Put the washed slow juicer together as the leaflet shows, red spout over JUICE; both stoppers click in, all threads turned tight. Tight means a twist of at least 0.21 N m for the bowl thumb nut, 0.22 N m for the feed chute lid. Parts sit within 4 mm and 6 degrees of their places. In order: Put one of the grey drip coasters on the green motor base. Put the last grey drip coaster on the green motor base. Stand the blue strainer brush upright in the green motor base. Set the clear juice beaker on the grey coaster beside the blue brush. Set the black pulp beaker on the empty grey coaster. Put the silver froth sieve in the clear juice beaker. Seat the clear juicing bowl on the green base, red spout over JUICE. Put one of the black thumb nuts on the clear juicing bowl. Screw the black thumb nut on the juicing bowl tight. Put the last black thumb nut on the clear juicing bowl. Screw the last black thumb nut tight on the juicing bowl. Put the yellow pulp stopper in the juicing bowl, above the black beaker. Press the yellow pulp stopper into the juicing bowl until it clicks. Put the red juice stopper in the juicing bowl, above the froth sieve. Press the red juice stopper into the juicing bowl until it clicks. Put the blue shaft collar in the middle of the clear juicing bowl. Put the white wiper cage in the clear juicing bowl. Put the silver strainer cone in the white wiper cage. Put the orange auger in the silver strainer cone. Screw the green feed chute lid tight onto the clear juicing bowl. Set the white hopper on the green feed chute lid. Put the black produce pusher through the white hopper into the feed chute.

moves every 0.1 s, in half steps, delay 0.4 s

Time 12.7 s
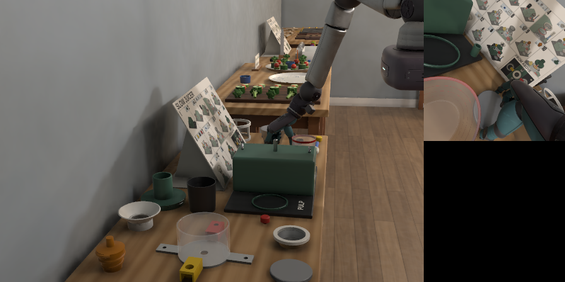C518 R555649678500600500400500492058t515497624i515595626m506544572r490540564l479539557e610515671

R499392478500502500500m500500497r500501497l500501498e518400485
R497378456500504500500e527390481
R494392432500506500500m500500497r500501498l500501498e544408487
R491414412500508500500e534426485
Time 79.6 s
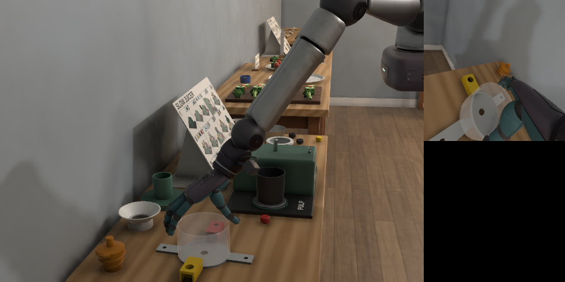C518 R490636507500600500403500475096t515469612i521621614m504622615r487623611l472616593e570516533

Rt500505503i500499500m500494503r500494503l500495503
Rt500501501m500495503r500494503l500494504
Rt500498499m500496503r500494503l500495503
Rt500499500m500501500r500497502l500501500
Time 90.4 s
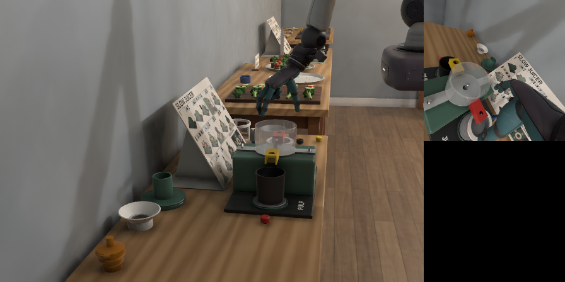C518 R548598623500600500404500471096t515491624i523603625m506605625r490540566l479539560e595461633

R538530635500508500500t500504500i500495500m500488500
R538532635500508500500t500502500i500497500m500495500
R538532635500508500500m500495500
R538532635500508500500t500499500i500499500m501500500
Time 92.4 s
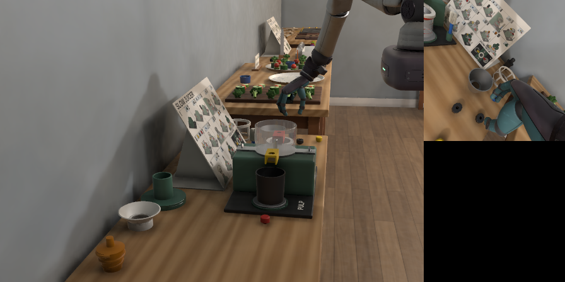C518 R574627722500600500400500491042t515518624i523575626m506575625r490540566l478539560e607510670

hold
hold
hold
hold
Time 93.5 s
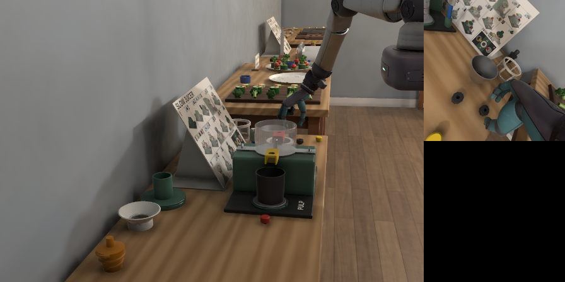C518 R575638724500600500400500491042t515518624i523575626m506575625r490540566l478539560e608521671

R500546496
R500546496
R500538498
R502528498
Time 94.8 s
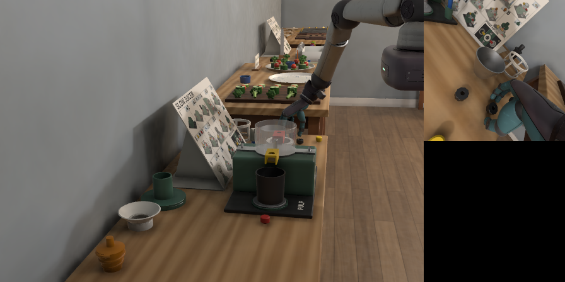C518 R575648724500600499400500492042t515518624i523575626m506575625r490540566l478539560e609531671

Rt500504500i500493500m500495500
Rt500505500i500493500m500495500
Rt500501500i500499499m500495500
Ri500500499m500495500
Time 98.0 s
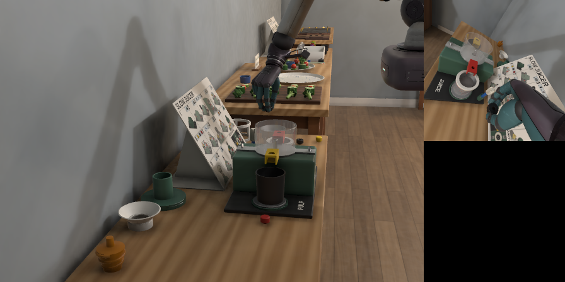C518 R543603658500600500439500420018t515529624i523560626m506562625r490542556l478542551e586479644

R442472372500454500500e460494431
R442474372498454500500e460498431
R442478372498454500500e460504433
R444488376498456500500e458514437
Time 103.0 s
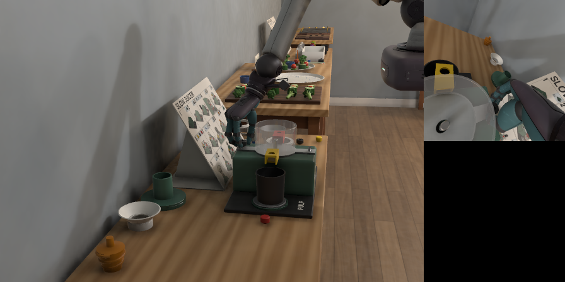C518 R519616605500600500417500444024t515526624i524562626m507566625r490543556l478542551e577486640

Ri500496501l501498503
R500500500498492498500
R500500500496482496500r500500501e468488449
R500500502494470492500r500500501l500501501
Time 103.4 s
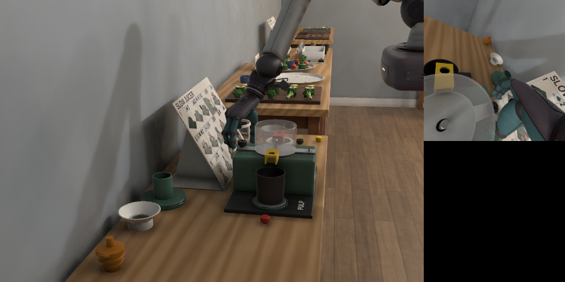C518 R519616605500600500417500444059t515511624i524586625m507584625r490540561l478540555e577486640

R500500502492462490500
R502502502490456488500l500501501
R502502504490454488500l500500501
R502502500490456488500
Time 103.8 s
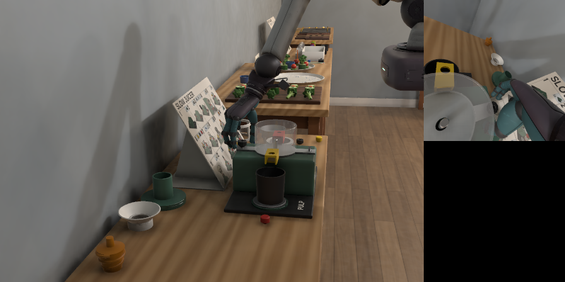C518 R518616605501600499419500441057t515511624i524582626m506583625r490540565l479538558e575486638

R497498476494468490500
R493494452
R492494444
R490496450e491500480
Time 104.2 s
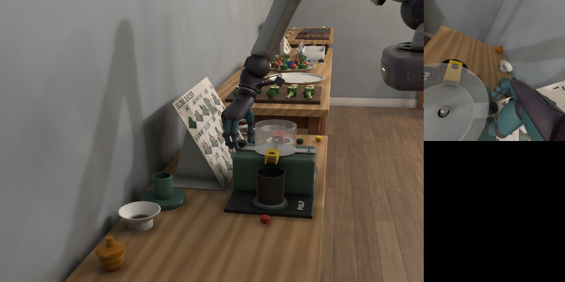C518 R518616605507600494434500425057t515511624i524582626m506582625r490540566l478539559e568486626

R487498462
R477498473t499505501
R469498483t498508501
R464498495t496511501
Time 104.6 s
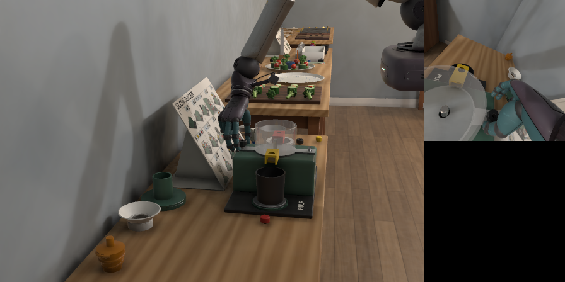C518 R517616600512599493445501416057t515510624i524582626m506582625r490540566l478539559e564487620

R464498509t492514500
R467498525t488513500
R481500539t486505499
R497502542t488498499
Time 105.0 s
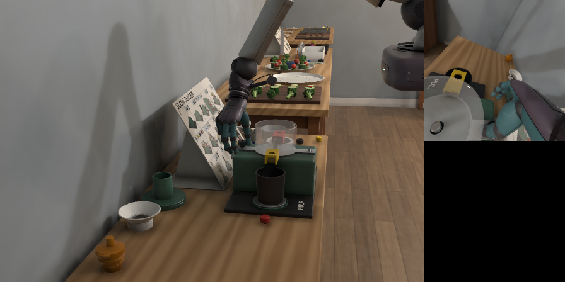C518 R515616595513599493445501417065t521503624i524582626m506582625r490540566l478539559e563488618

R515500538t492494499
R527500529t496491500
R533498517t503493501
R536498503t506493501
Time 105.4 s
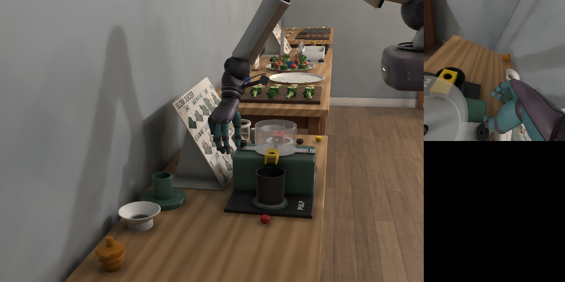C518 R510616596512599493445501417046t516522624i524582626m506582625r490540566l478539559e561490616

R532498489t507495501
R529498477t508497501
R517498467t508499501e502494500
R505498464t507502500
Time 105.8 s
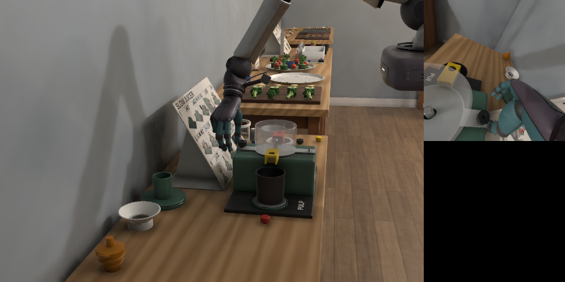C518 R513616601512599493445501416053t508514624i524582626m506582625r490540566l478539559e562490619

R489500466t505504500
R479500475t502505500
R470498485t500507500
R466498497t497508500
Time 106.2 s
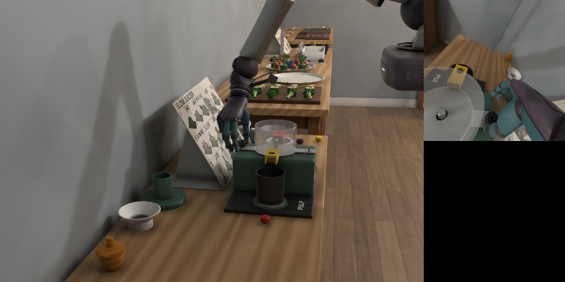C518 R517616599512599493445501416061t514506625i524582626m506582625r490540566l478539559e564487620

R466498511t493509500
R471498525
R483500537t489503500
R497500542t487497499
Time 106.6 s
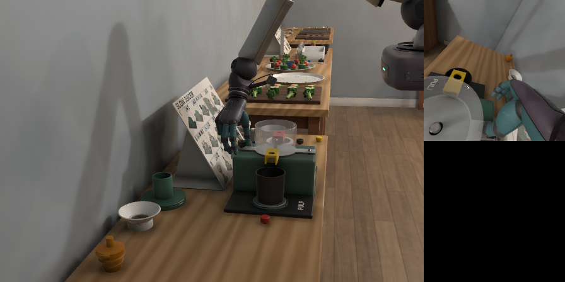C518 R515616595512599493445501416061t523506625i524582626m506582625r490540566l478539559e563488618

R513502540t488492499
R527500533t492488500
R535500519t497487500
R538498505t501489501
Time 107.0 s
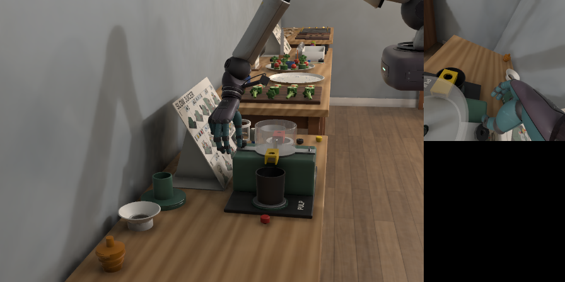C518 R510616596512599493445501417046t521521624i524582626m506582625r490540566l478539559e561490616

R534498489t503493501
R527500479t505497501
R513498472t505503501e504494500
R503500468t505505500
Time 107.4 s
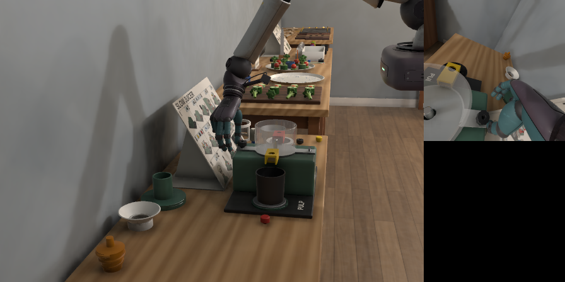C518 R513616601512599493445501416054t508513623i524582626m506582625r490540566l478539559e562489619

R489498468t504507500
R479498471t504509500
R469498481t502511500
R464498495t498513500
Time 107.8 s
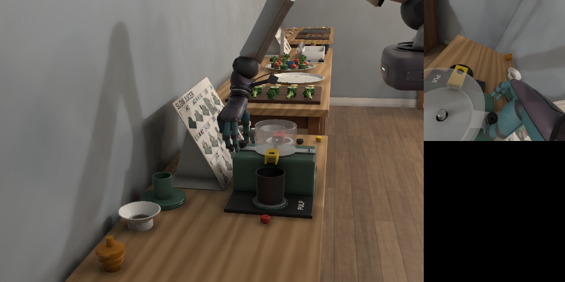C518 R517616599512599493445501416062t512506624i524582626m506582625r490540566l478539559e564487620

R464498511t494512500
R471498527t491508500
R485500536t490502500
R499500540t491497500
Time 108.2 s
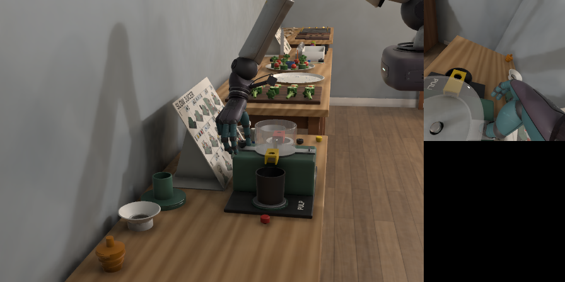C518 R515616595512599493445501417061t522506624i524582626m506582625r490540566l478539559e563488618

R515500536t493492500
R529500533t496490500
R547500537t499488500
R557500538t502488501
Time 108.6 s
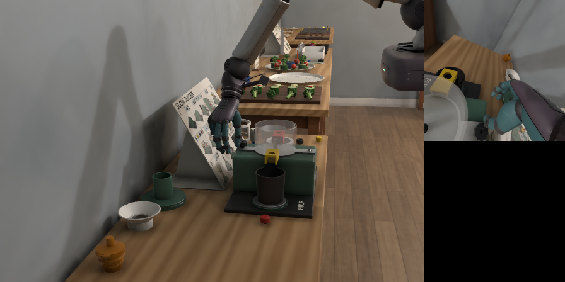C518 R510616596512599493445501416045t517522624i524582626m506582625r490540566l478539559e561490616

R547500531t505490501
Rt504497501
Rt504502500
hold
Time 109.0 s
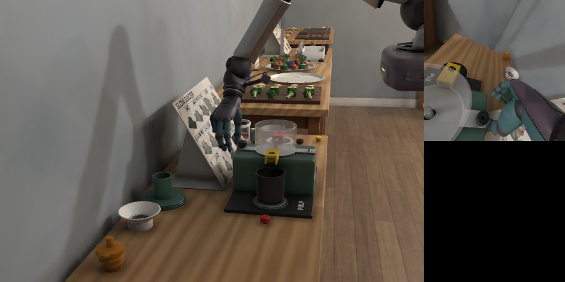C518 R514616603512599493445501416053t508514623i524582626m506582625r490540566l478539559e564489621

hold
hold
R502502500
R496504498
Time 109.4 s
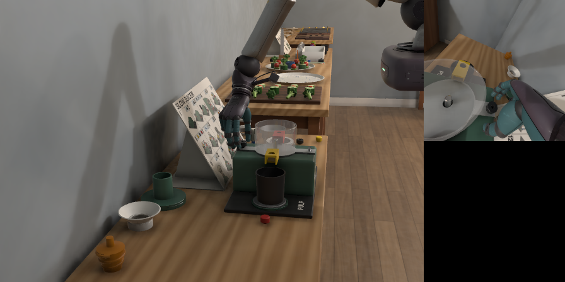C518 R518616606512599493445501416058t514509624i524582626m506582625r490540566l478539559e565488622

R468502491e488518494
R439496484
R447494478
R477496475
R509496484
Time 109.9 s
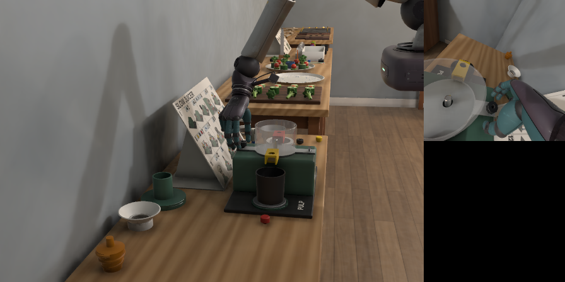C518 R518616605512599493445501416056t515511624i524582626m506582625r490540566l478539559e564488622

R528496495
R534498497t501501500
R536500491
R531498479t504501501
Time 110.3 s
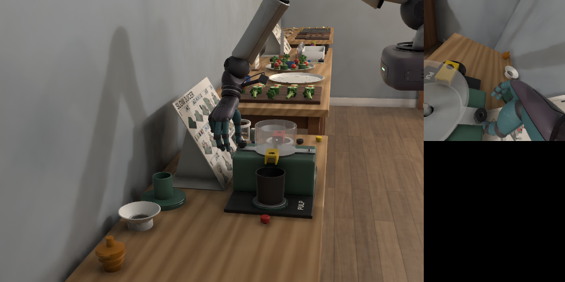C518 R511616602512599493445501416056t515511624i524582626m506582625r490540566l478539559e562491619

R525498473t505501501
R525498477t506503501
R524498493t506505500
R515500524t504506500
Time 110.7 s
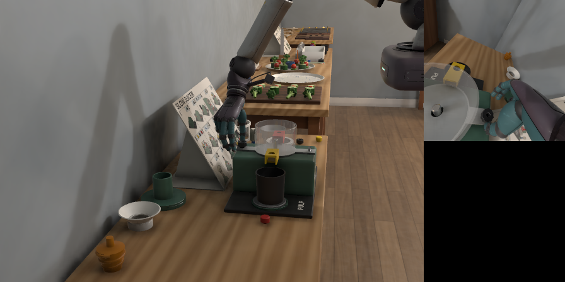C518 R515616601512599493445501416057t512510624i524582626m506582625r490540566l478539559e563489620

R498500550t499502500
R461500541t497499500e492524506
R434498516
R446498488
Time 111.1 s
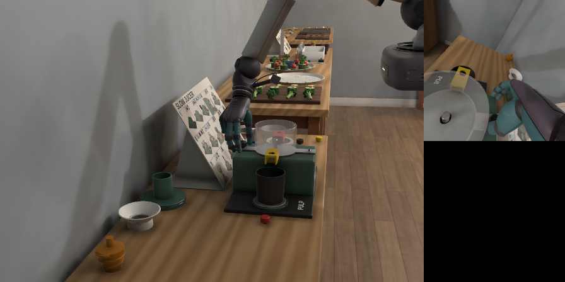C518 R519616599512599493445501416056t517511625i524582626m506582625r490540566l478539559e564487620

R477498479
R511498484
R528498495
R534498497
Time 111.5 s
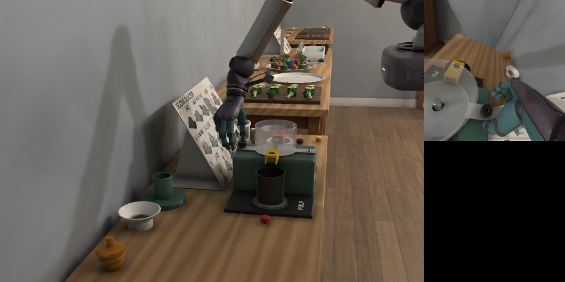C518 R513616604512599493445501416056t515512625i524582626m506582625r490540566l478539559e563489621

R536500491t504501500
R527498479
R523498473t505502500
R523498479t505503500
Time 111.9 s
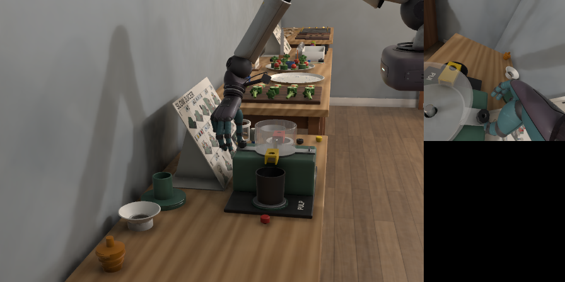C518 R513616602512599493445501416057t512510624i524582626m506582625r490540566l478539559e563490619

R524498493t505505500
R515498524t503506500
R498500550t499501500
R461500541t498499500e490526506
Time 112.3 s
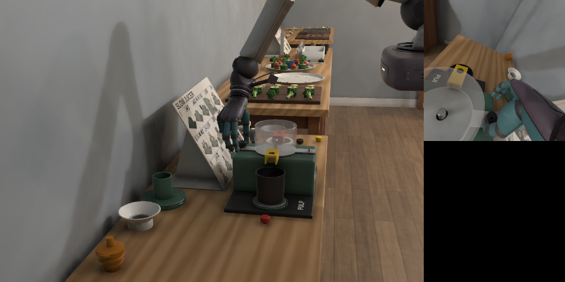C518 R517616599512599493445501416060t514508624i524582626m506582625r490540566l478539559e564488620

R434500516
R446498488t498499500
R475498479
R509498484
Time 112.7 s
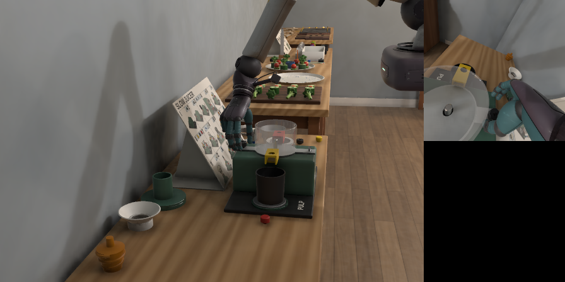C518 R518616603512599493445501416055t517513624i524582626m506582625r490540566l478539559e565487621

R526498495
R534498497
R536500491t504500500
R531498481t505500500
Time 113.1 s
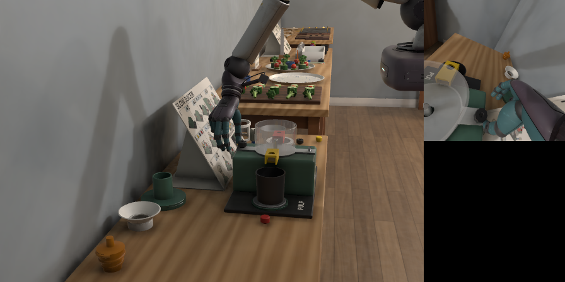C518 R511616602512599493445501416056t514511624i524582626m506582625r490540566l478539559e562491619

R525498473t506501501
R525498477t506502501
R524500491t505504501
R515500524t503505500
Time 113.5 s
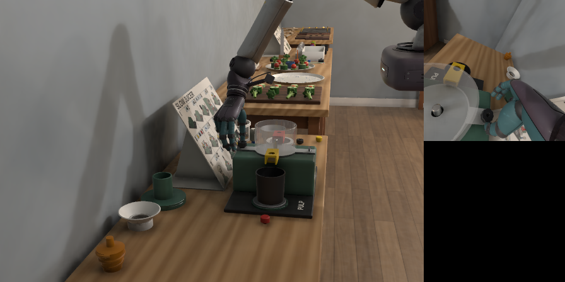C518 R515616602512599493445501416057t511510624i524582626m506582625r490540566l478539559e563489620

R498500550t499502500e505512522
R461498541
R434498516t497499500
R446498488
